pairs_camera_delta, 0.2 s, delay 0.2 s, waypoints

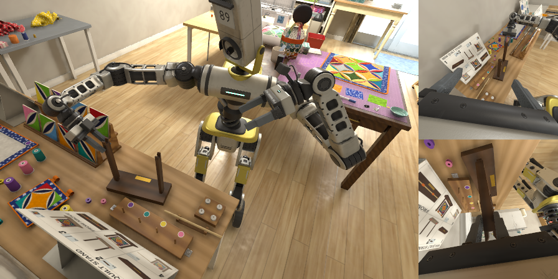R -394 26 849, 63 67 39, 24 -65 73, 25. L 105 -65 638, -88 42 22, -1 -48 87, 110. Base. Camera 1659, 8 -72 -69

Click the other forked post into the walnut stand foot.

R: position x=+0 y=-1 z=+1 rotation rx=+0.6 ry=-0.1 rz=+0.5 grip=-10 | L: position x=+0 y=+0 z=+1 | base forward=+0 left=+0 turn_left=+0.0
